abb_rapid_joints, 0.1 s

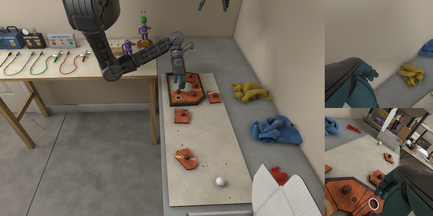R joints -1 -8 -26 107 -53 -114 90, 407 -163 91, 4 -8 -100, 11 -99 8, 36, tips 15 21 124, 23 73 126, 7 73 125, -10 40 65. L joints 89 23 -74 105 57 -97 75, 532 3 411, 0 0 -100, -100 0 0, 96, tips 15 12 123, 21 -106 124, 4 -106 125, -13 -107 122. Torso joints 595. Base. Camera 362 -1014 762, -4 71 -71, 100 6 0
T_ROB_R: MoveAbsJ [-1.1,-8.2,-26.4,106.9,-53.2,-114.4,90.4], vmax, fine, tool0;
T_ROB_R: g_MoveTo 36.3;
T_ROB_R: Set_thumb [15.0,21.5,124.1];
T_ROB_R: Set_index [23.5,72.8,125.6];
T_ROB_R: Set_middle [6.5,72.8,125.4];
T_ROB_R: Set_ring [-10.3,40.4,65.3];
T_ROB_L: MoveAbsJ [89.3,23.2,-74.2,104.7,56.5,-97.3,74.5], vmax, fine, tool0;
T_ROB_L: g_MoveTo 96.0;
T_ROB_L: Set_thumb [15.1,12.0,123.1];
T_ROB_L: Set_index [21.1,-105.7,124.2];
T_ROB_L: Set_middle [4.0,-106.2,125.3];
T_ROB_L: Set_ring [-12.5,-106.9,121.6];
Set_torso [594.7];
Set_base [0.0,0.0,0.0];

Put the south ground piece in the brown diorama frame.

T_ROB_R: MoveAbsJ [1.8,2.2,-30.4,111.4,-40.3,-106.9,78.1], vmax, fine, tool0;
T_ROB_R: g_MoveTo 36.8;
T_ROB_R: Set_thumb [15.4,21.1,124.1];
T_ROB_R: Set_index [23.5,73.2,125.7];
T_ROB_R: Set_middle [6.6,72.9,125.3];
T_ROB_R: Set_ring [-10.3,40.4,66.3];
Set_base [-0.1,0.1,0.0];
